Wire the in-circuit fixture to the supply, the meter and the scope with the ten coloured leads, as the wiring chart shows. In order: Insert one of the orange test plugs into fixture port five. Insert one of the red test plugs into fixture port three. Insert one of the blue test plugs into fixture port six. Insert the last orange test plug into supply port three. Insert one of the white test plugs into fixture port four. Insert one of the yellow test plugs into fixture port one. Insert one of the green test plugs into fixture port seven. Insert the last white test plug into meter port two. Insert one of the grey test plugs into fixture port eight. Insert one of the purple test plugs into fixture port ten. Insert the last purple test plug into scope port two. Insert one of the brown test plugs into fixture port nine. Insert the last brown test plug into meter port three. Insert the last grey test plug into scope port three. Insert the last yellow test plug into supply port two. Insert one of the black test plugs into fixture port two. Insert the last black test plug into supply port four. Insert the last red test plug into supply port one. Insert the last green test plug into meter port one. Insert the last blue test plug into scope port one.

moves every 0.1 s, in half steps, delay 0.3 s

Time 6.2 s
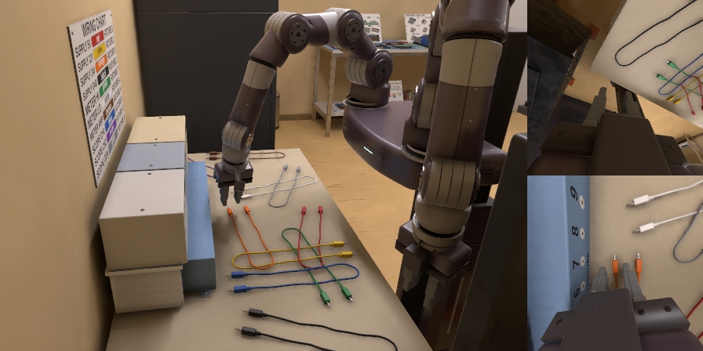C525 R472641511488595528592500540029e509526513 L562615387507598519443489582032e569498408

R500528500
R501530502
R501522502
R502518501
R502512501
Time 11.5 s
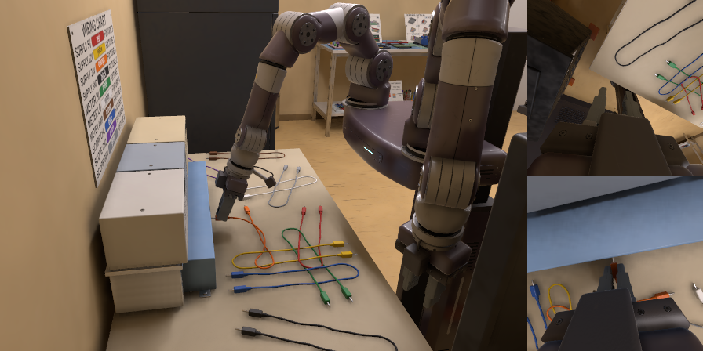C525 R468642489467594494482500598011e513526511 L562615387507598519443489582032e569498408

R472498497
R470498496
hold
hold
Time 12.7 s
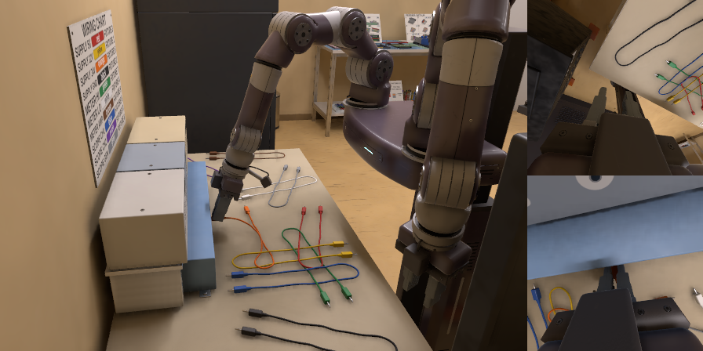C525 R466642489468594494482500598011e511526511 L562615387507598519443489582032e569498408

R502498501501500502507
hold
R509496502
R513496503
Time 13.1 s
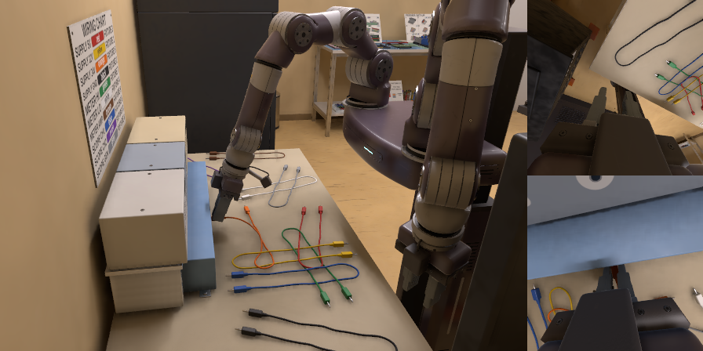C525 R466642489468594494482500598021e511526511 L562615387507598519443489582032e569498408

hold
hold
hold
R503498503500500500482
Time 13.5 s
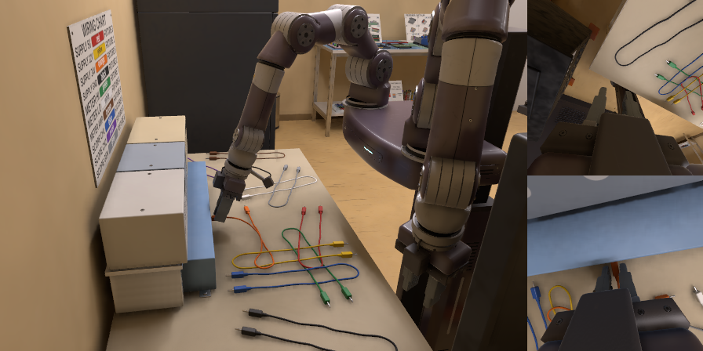C525 R467642489467594494482500598018e513526511 L562615387507598519443489582032e569498408

R503498503
hold
hold
R496498501e491498496 Le501500502
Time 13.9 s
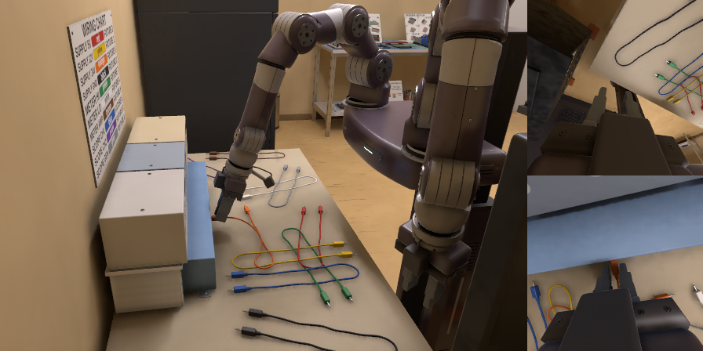C525 R467642489467594494482500598014e513526511 L562615387507598519443489582032e569498408

R487498499e484498494 Le501502504
R481498497e484502496
R474500497e485504498 Le500500500
R474500497e489504499 L499498502
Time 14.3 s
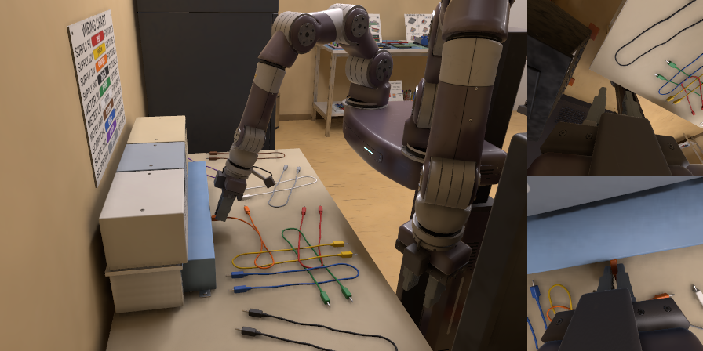C525 R467642489467594494482500598011e512525511 L562615387507598519443489582032e569498409

Re496506501
R481500497 L494498502500500500500
R491500498
R496500499
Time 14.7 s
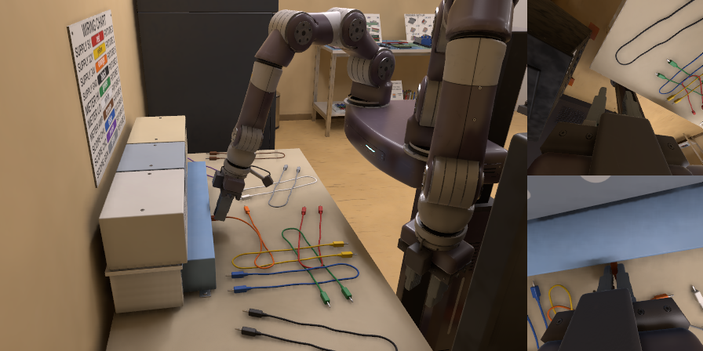C525 R467641489468595494481500598011e510525510 L563615388507598519443488582032e569498409

L498500501
hold
hold
hold
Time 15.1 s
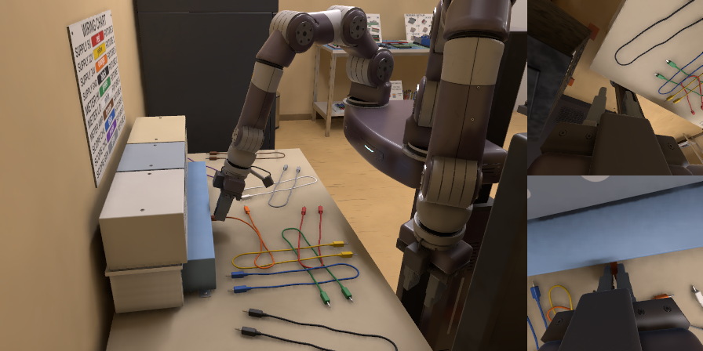C525 R467642489467594494482500598011e512525511 L562615388507598519443488582032e569498409

R498498501499500502519
R501498502
hold
hold
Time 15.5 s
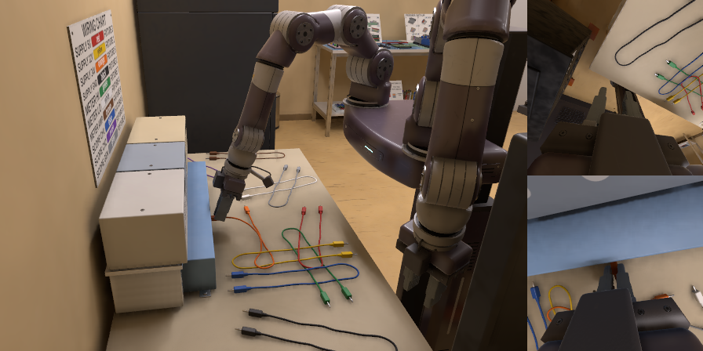C525 R467641489467594494482500598022e512526511 L562615387507598519443488582032e569498409

R502498501
hold
hold
hold
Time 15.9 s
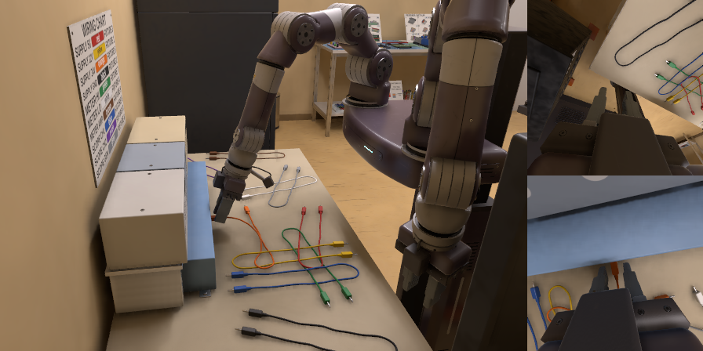C525 R467642489466594494482500598030e513526511 L562615387507598519443488582032e569498409

R505492503
R509482504
R518472505499502498500
R527466509498506499500
R537464514496516495500
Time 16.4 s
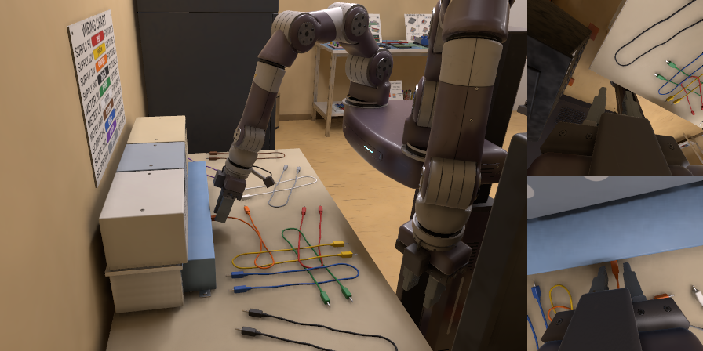C525 R467640489466594494482500598030e514524511 L562615387507598519443488582032e569498409

R547466518493528491500
R557478524492544488500
R564492530492558486500
R569500532492566486500e516480498 Le501500502
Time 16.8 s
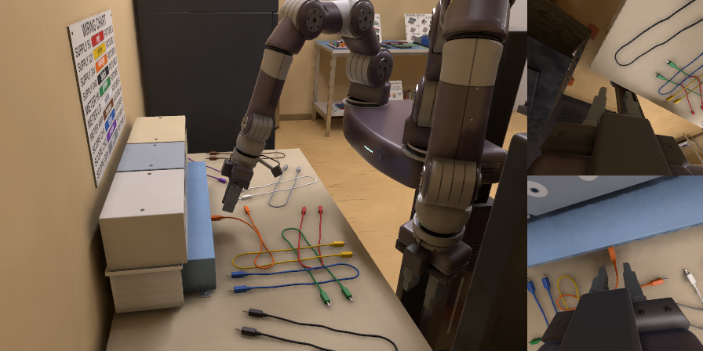C525 R475632491469595495494503600030e518516513 L562615387507598519443488582032e569498409

R572502534492570486500e516482500
R572502534492570486500e517486501
R572502536494572487500e517488501
R572502536497574488500e518488499
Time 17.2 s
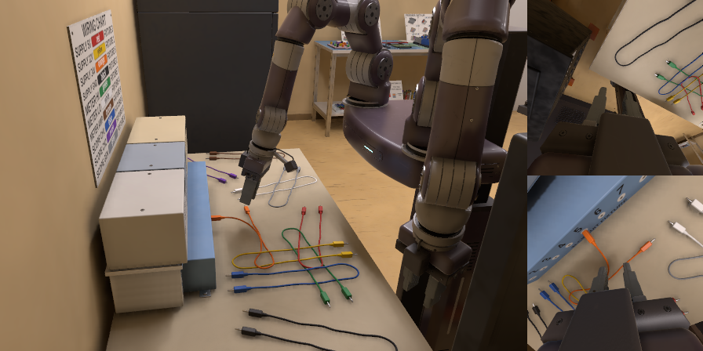C525 R489631497477597501540508591030e523511513 L562615387507598519443488582032e569498409

R572502534499572490500e516492500
R572502534499572490500e516492498
R572502534502572491500e515494500
R570504534504572493500e518498499 Le500498494
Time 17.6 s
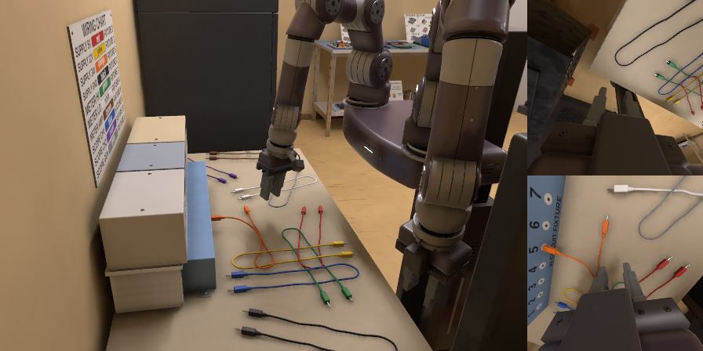C525 R504632504487599508582506557030e527509514 L562615387507598519443488582032e569498409

R567506533505568495500e519504501
R558514527505558496500e520514505 Le499500498
R546522522505546496500e519524507 Le499500498
R530528517503530497500
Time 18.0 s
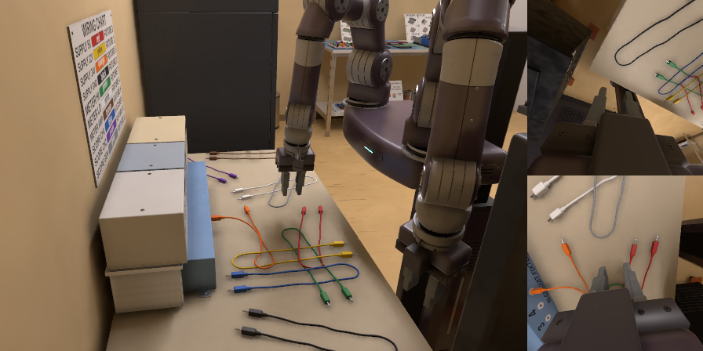C525 R519632511498599514600501508030e532508514 L562615387507598519443488582032e569498409

R515530510502516499500
R507526504
R502518501
R502508501
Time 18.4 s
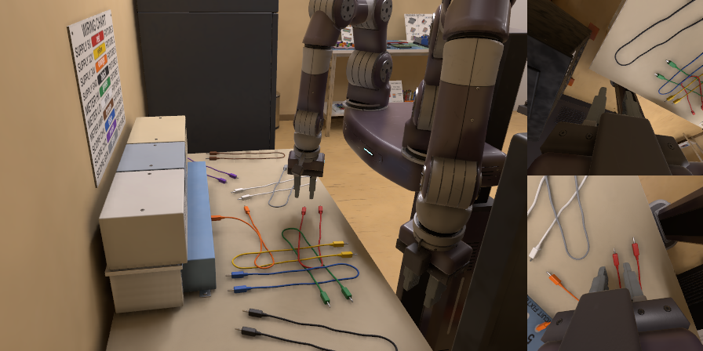C525 R525638514503599517599500484030e534512515 L562615388507598519443488582032e569498408

R501502502
hold
hold
hold
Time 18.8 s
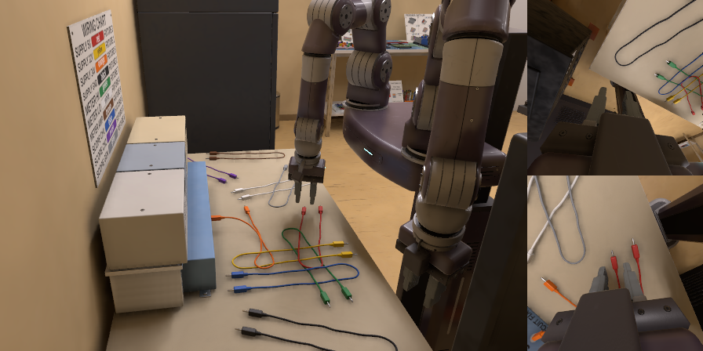C525 R526641514503599517598500483030e533516514 L562615387507598519443488582032e569498408

R499516504499500498500
R498534509501498498500
R498534507
R501524504
R502518501
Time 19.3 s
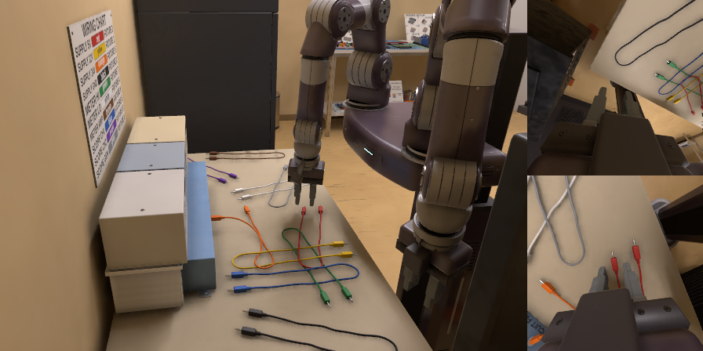C525 R525645515504598518599499483030e531520513 L562615387507598519443488582032e569498408

R502512501
R500508500
R501508502
hold
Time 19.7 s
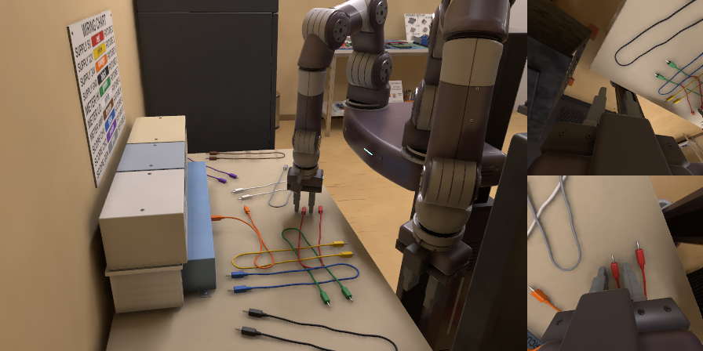C525 R525649515504598518599499484030e531524512 L562615387507598519443488582032e569498408

hold
hold
R501498502500500500470
hold
hold
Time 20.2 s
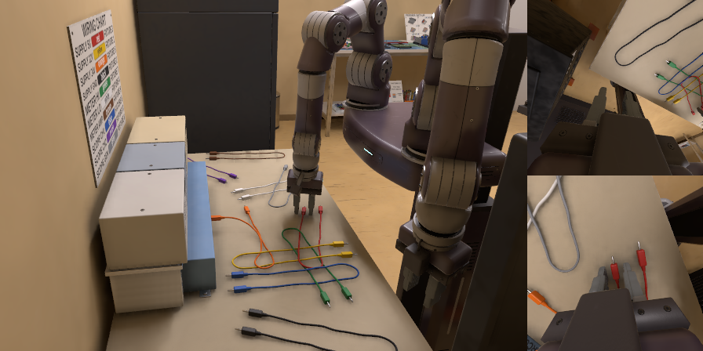C525 R525651515504598518599499484030e531525512 L562615387507598519443488582032e569498408

R501500502
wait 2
R501492502e506494507
R501480502e512484511
R500464500498498501500e519470515
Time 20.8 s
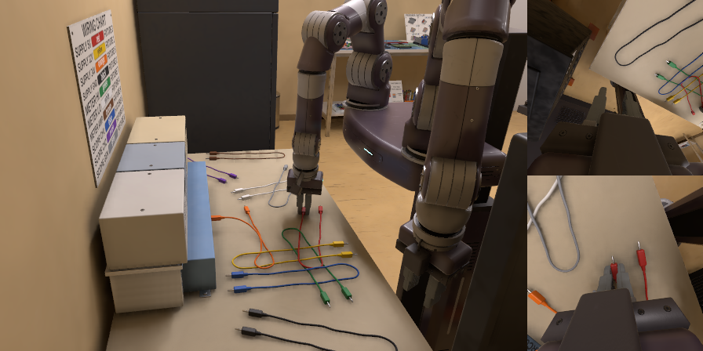C525 R525650515504598518599499484011e531525512 L562615387507598519443488582032e569498408

R497454497498494501500e514460513 Le499500498
R490450488498484499500
R481452476497470497500
R466460460495452497500
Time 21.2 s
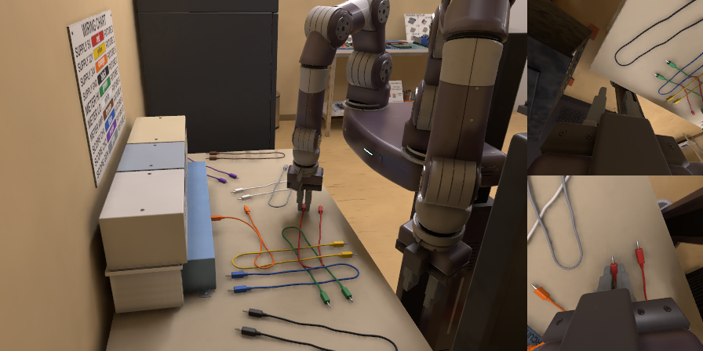C525 R525645515503599517599500485011e534519515 L562615387507598519443488582032e569498408

R456472448495438497500
R450478441493428498500
R449482437494424500500
R449486436494424502500
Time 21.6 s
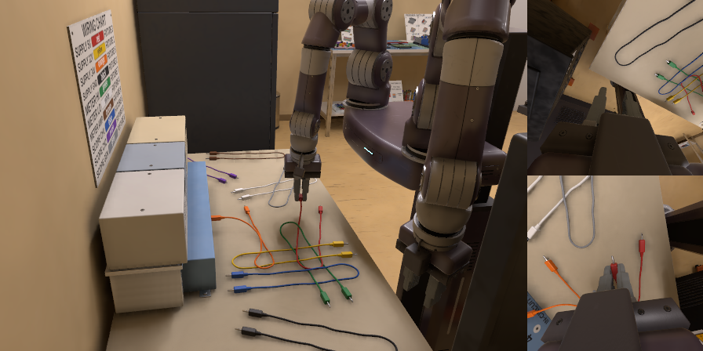C525 R519636508500599514599498513011e533512514 L562615387507598519443488582032e569498408

R447490436494424502500
R447498438496424501500
R447504436497422505500
R447508436498422507500
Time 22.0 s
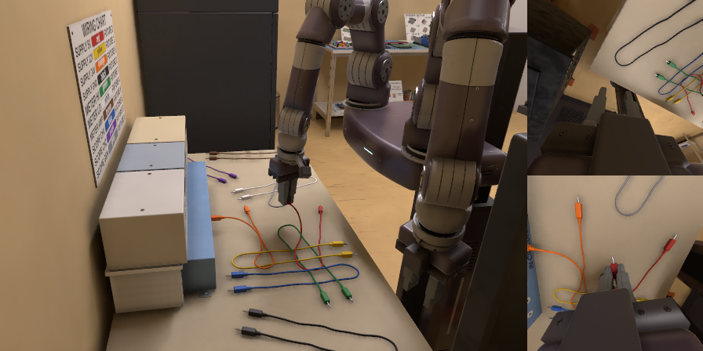C525 R508632494494599509576499564011e530512509 L562615387507598519443488582032e569498408

R447512438498424507500
R448516442500430508500
R447518446500438508500
R446520457500452506500
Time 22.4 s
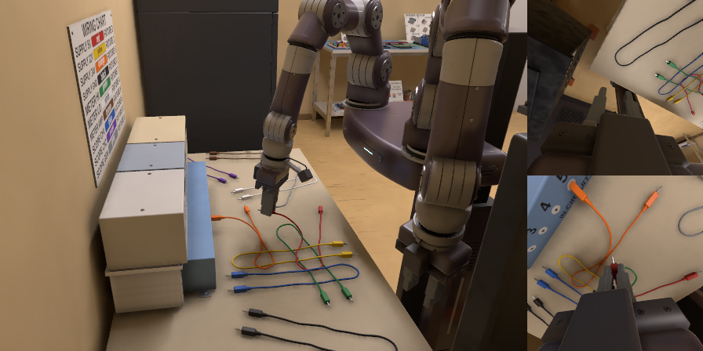C525 R496634480488599503528501596011e526518504 L562615387507598519443488582032e569498408

R448524471499468504500
R454522484499484504500
R465516493
R477508498
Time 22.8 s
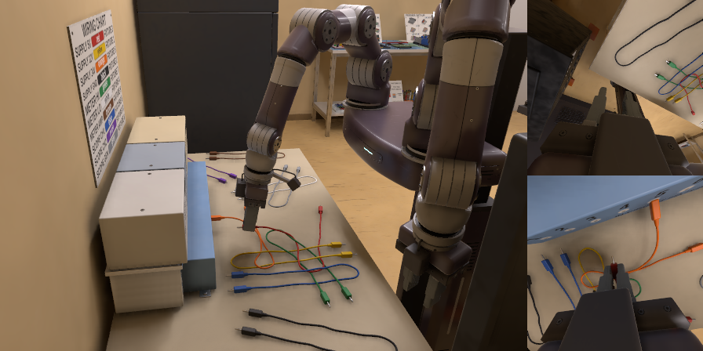C525 R484638469484599498487500599011e520527500 L562615387507598519443488582032e569498409

R485500500
hold
R501498502500500500500
hold
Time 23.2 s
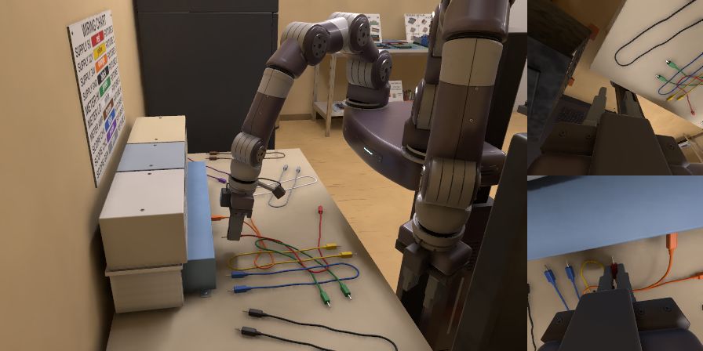C525 R477642467483599497483500598011e518531499 L562615387507598519443488582032e569498409

hold
hold
hold
R494500502499500502500
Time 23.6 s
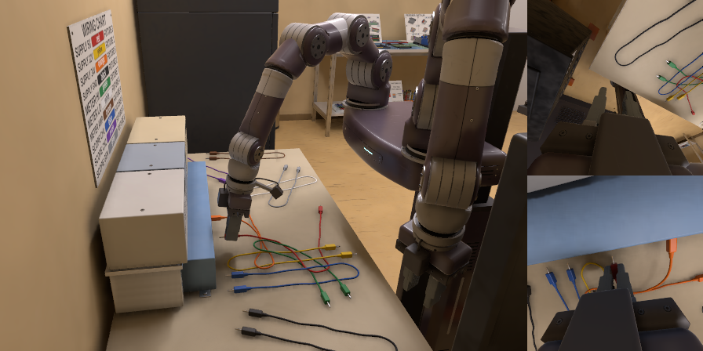C525 R476642467483599497482500598011e517531499 L562615387507598519443488582032e569498409

R490502501499498504500
R488502501499498504500
R487498499
R485496500
R485498498
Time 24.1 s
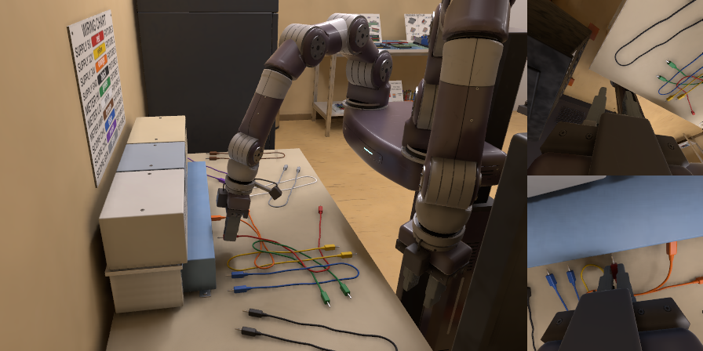C525 R475642467482598497482500598011e517532499 L562615387507598519443488582032e569498409

R485498498
R483498499
R479498498
R479498498
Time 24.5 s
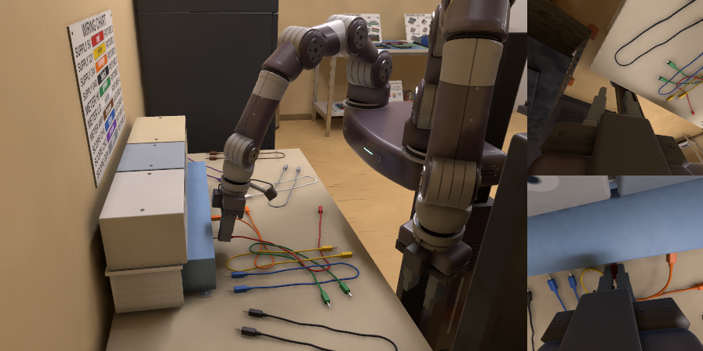C525 R472642466481598497482500598011e516534500 L562615387507598519443488582032e569498409

R477498498
R476498496
R483498499
hold
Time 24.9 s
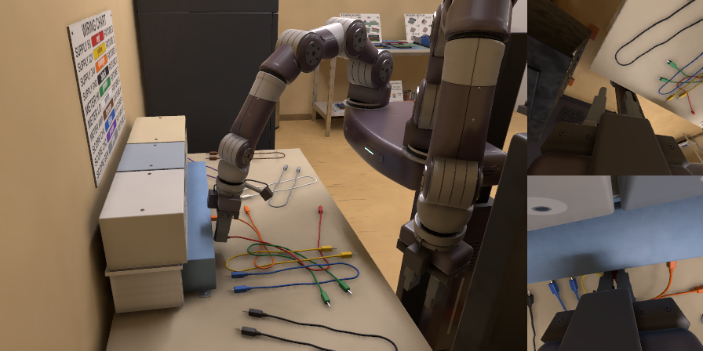C525 R470642466482598497481500598011e514535500 L563615387507598519443488582032e569498408

R490498501
R498498501
R501498502
hold
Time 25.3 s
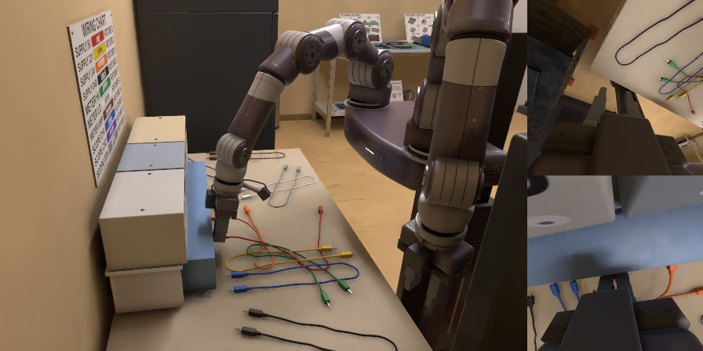C525 R469642465483598497482500598011e514536500 L563615387507598519443488582032e569498409

R499498502
hold
R499498502501500502519
R501498502
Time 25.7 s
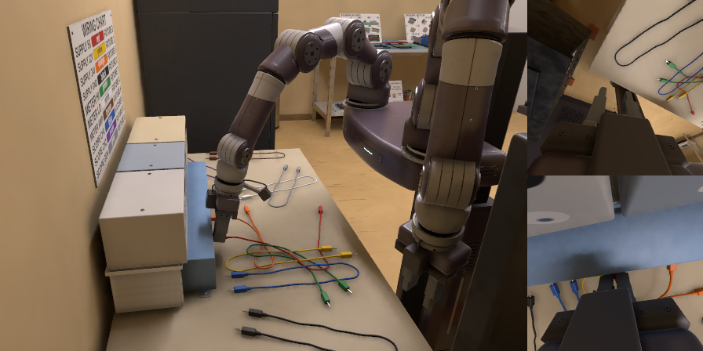C525 R469642465481598496482500598011e514535500 L562615387507598519443488582032e569498409

hold
R505498503
hold
hold
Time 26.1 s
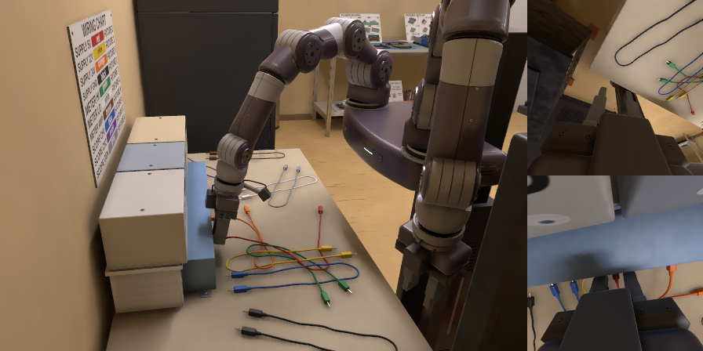C525 R469642465481598497482500598030e515535500 L562615387507598519443488582032e569498409

hold
R503492503
R507484502
R515474502
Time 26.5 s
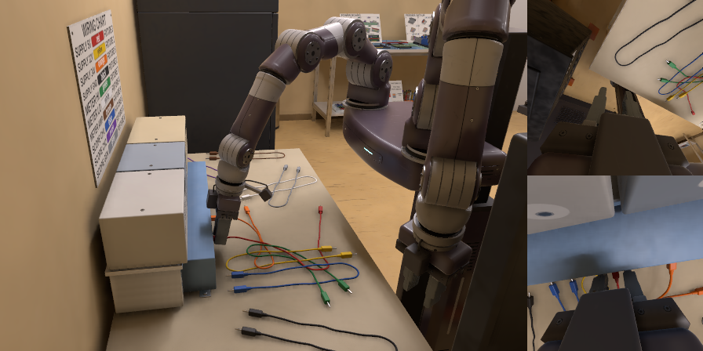C525 R469642466481598497482500598030e515535500 L562615387507598519443488582032e569498409

R521468500500502500500
R525466487
R531472470500502500500
R534484451499504502500
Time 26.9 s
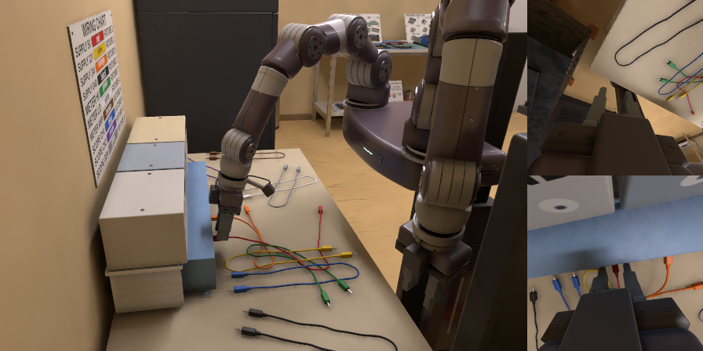C525 R472637465480598497482500598030e517530500 L562615387507598519443488582032e569498408

R534496436499504504500
R530510431499504504500
R526518430499504502500
R522520444499504502500
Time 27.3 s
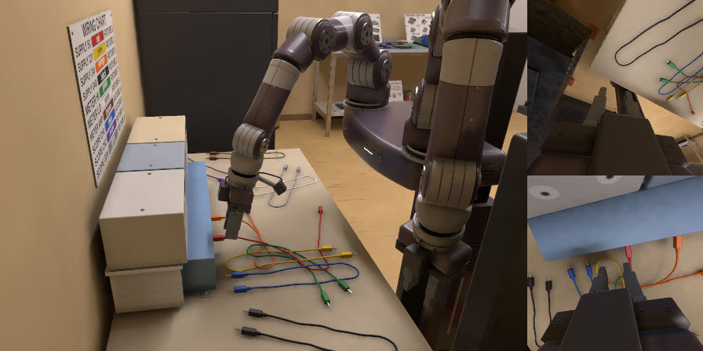C525 R478634455478598497485500599030e522529495 L562615387507598519443488582032e569498408

R516520462
R509516479
R504510493
R502506499498500501500
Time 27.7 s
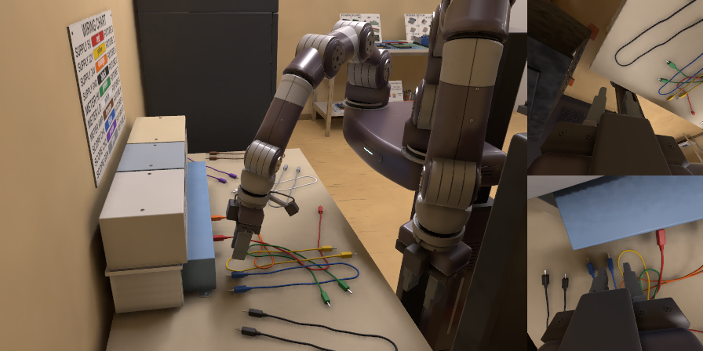C525 R483639443477597498487499599030e526538488 L562615387507598519443488582032e569498409

hold
hold
hold
hold
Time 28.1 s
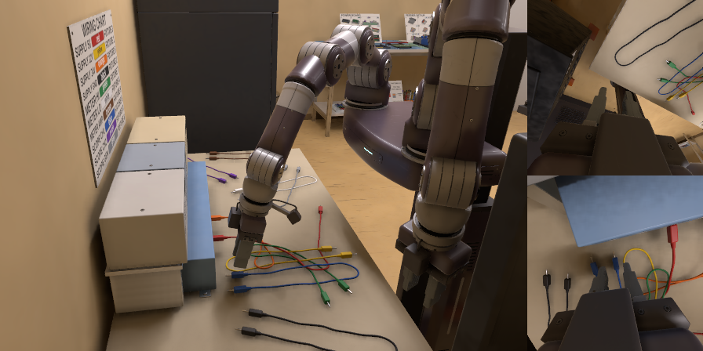C525 R483640441476597497487500599030e526540487 L562615387507598519443488582032e569498409

R499514504500500500486
R499532502499498502500
R499532502
R501524502
R501518502
R503514503
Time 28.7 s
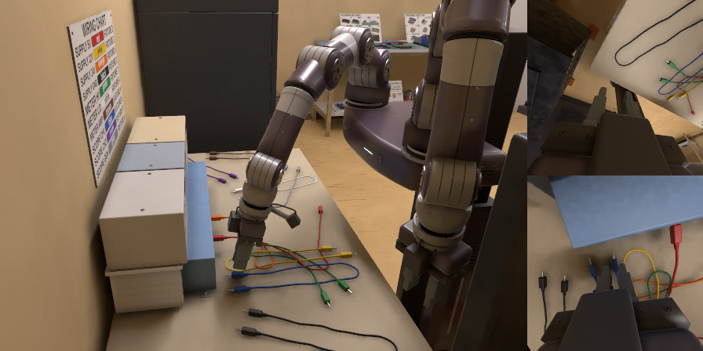C525 R483645441476597497487500599016e526544487 L562615387507598519443488582032e569498409

R501508502
R501506502
hold
hold
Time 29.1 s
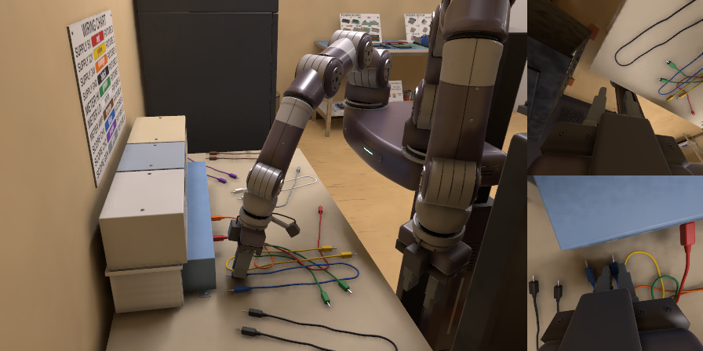C525 R483649442476597497486500599016e526547486 L562615387507598519443488582032e569498409

hold
R502498501500500500484
hold
hold
hold
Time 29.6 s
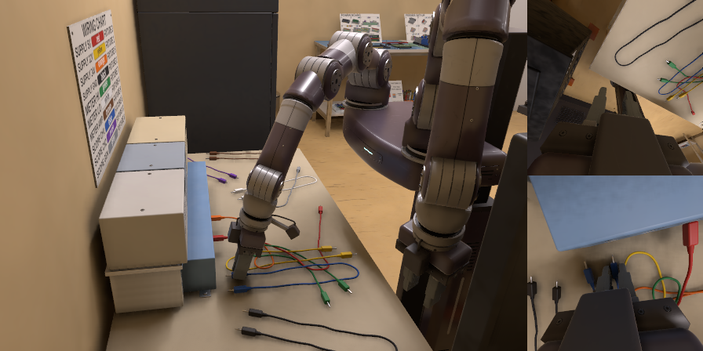C525 R483650441475597497486500599014e526547486 L562615387507598519443488582032e569498409

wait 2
R501490502
R501480504
R502466506
R503454512
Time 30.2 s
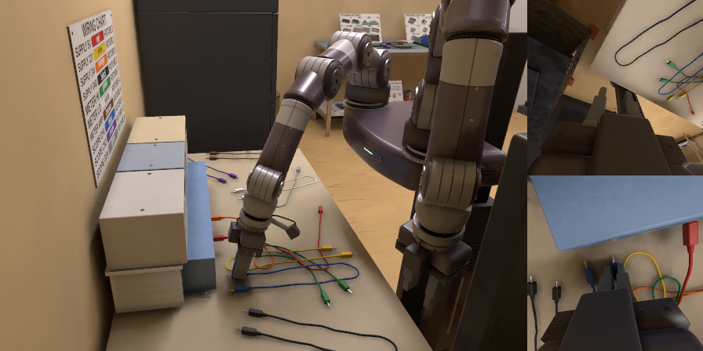C525 R483649441475597497486500599011e526547486 L562615387507598519443488582032e569498409

R508450527
R511450547
R516458570
R519468590502498499500
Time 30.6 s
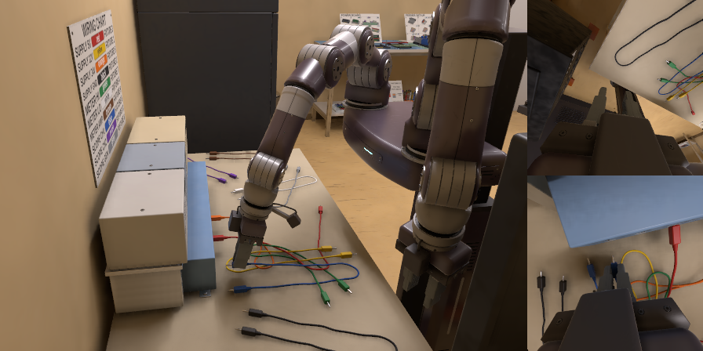C525 R483641444475597496486501599011e526537488 L562615387507598519443488582032e569498409

R518478601
R515482606
R508488608501498498500
R497496609
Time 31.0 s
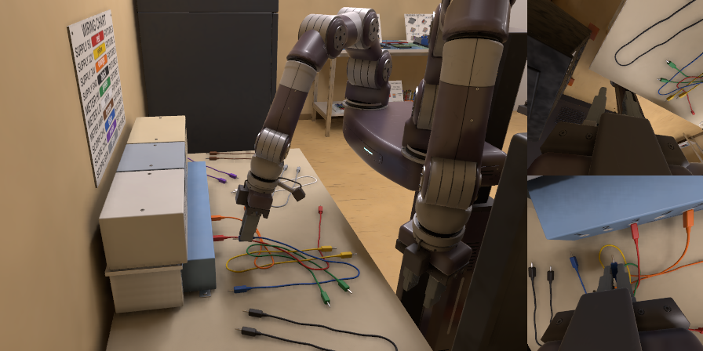C525 R487634461475597495485501599011e527523497 L562615387507598519443488582032e569498408

R485504608502498499500
R476510605
R469516596
R465520583502498501500
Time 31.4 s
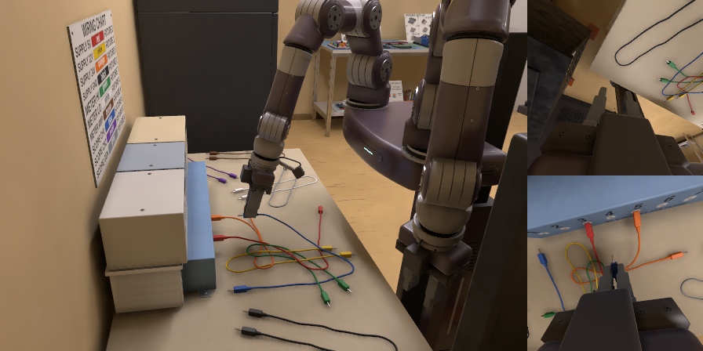C525 R486633484476597495484501599011e525516510 L562615387507598519443488582032e569498408

R459524559502498501500
R456524535
R458522514
R463516502
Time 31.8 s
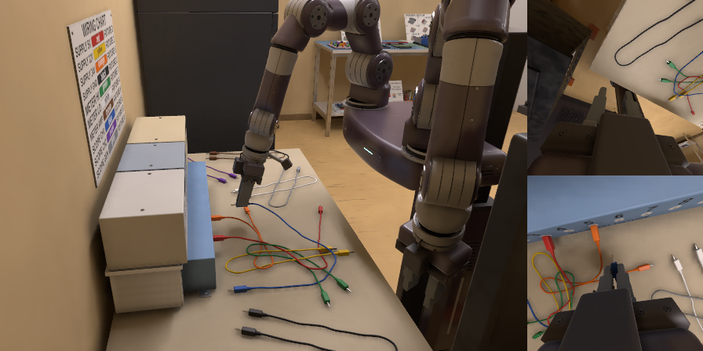C525 R479637501477597495482501598011e518518519 L562615387507598519443488582032e569498408

R475506499
R485500500
R494498502
hold
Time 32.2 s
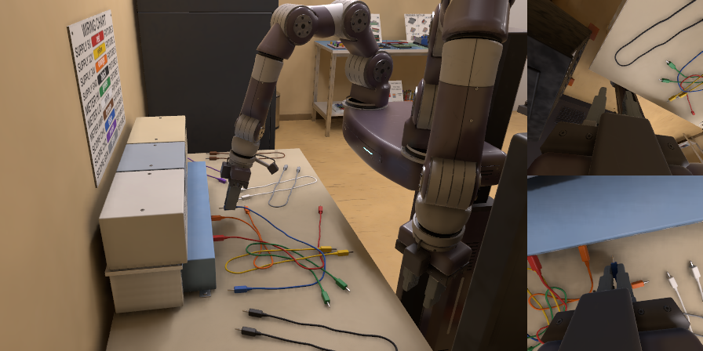C525 R472641502477597496483500599011e512522519 L562615387507598519443488582032e569498408

hold
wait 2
R494498500499498502500
R487498497499498504500
R485498498499498504500
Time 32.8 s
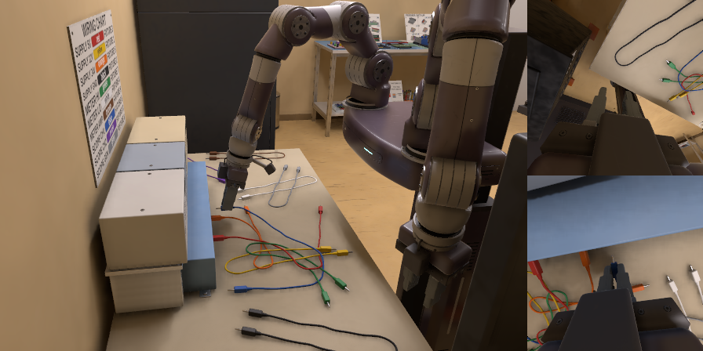C525 R471641502476597496483500598011e511523519 L562615387507598519443488582032e569498408

R487498497
R487498499
R485498500
R484498500e482500495 Le501500502
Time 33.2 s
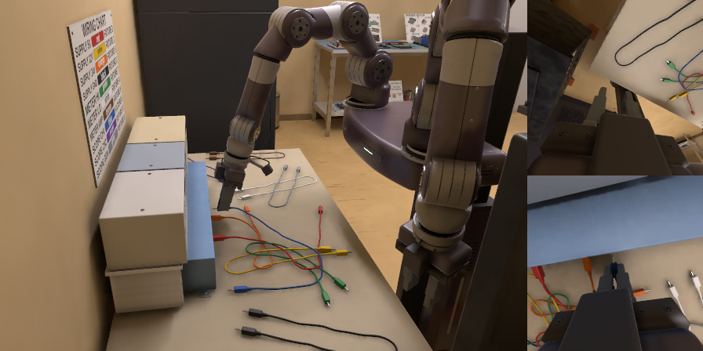C525 R468641502474596495481500598011e511524519 L562615387507598519443488582032e569498408

R481498497e481500493 Le501502504
R478496496
R478496496
R476496496
